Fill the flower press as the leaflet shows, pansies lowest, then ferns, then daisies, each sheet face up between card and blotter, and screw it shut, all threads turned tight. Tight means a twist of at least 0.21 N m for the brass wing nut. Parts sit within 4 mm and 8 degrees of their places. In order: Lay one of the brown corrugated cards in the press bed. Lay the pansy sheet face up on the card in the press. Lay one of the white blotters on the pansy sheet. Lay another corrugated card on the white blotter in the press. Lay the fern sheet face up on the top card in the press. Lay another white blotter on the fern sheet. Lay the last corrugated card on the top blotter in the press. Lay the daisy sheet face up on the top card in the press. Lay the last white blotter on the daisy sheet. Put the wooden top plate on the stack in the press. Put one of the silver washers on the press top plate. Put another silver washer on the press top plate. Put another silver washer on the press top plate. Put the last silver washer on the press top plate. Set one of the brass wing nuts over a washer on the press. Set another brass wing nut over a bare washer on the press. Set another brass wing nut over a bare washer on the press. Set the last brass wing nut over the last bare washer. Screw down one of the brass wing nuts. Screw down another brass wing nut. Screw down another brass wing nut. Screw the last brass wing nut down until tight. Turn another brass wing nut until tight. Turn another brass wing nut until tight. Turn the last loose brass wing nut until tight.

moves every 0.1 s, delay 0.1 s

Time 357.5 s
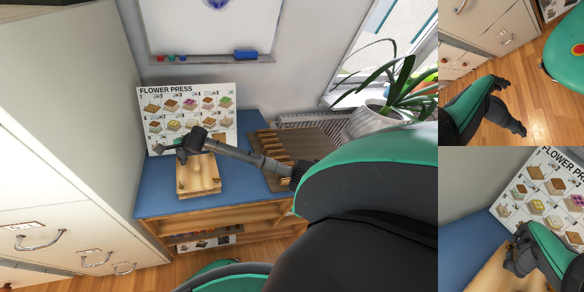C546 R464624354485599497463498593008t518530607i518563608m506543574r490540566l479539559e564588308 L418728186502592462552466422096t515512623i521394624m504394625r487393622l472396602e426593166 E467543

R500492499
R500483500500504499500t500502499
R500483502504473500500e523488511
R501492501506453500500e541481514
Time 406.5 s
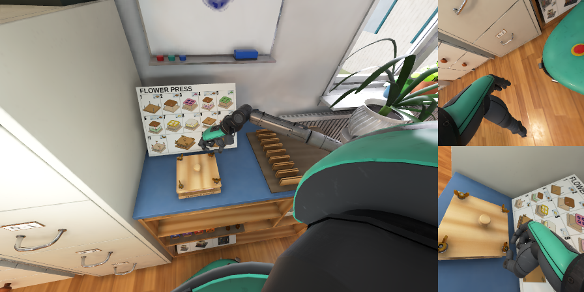C546 R495620360501600500402501519007t518531606i518563608m506543574r490540566l479539559e588569311 L418728186502592461552466422096t515512623i521394624m504394625r487393622l472396602e426593166 E467543

R498498500499442501500
R498499499498440501500
R498499498498439500500e445495525
R498499498499439500500
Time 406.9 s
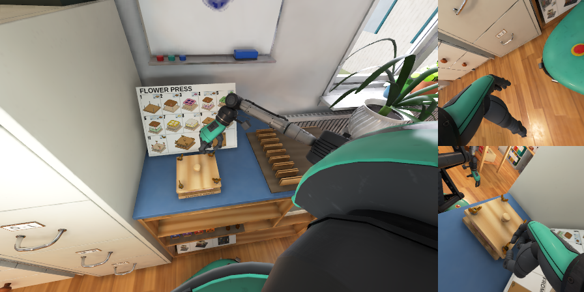C546 R495620361499600501418500443007t518531606i518563608m506543574r490540566l479539559e572572318 L418728186502592461552466422096t515512623i521394624m504394625r487393622l472396602e426593166 E467543

R499498499499442500500
R499506499499465499500
R500515500500496499500
R502516500500527499500
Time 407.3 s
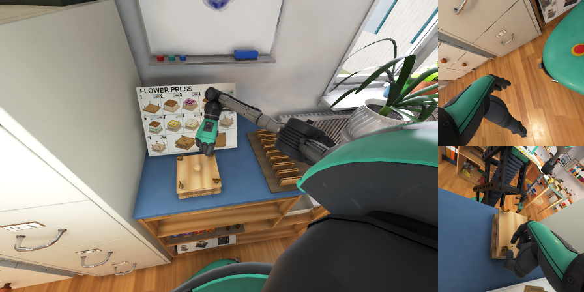C546 R495621360499600500476500403007t518531606i518563608m506543574r490540566l479539559e553569325 L418728186502592461552466422096t515512623i521394624m504394625r487393622l472396602e427593166 E467543

R502507500501547499500
R501501500501557500500
R501499500501560500500
R501499500500560500500
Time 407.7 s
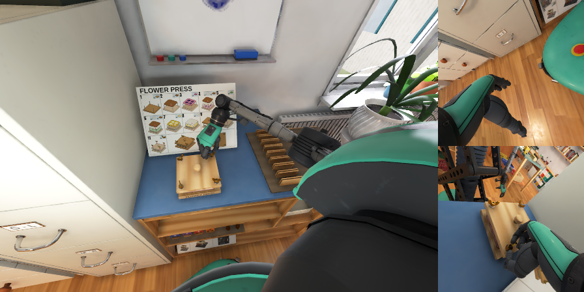C546 R495625360500600501429501429008t517531606i518563608m506543574r490540566l479539559e566573320 L418728186502592461552466422096t515512623i521394624m504394625r487393622l472396602e426593166 E467543

R501499500501560501500
R501499499501557501500t501501500e540496476
R501499499501554501500e527504476
R500500499501553501500
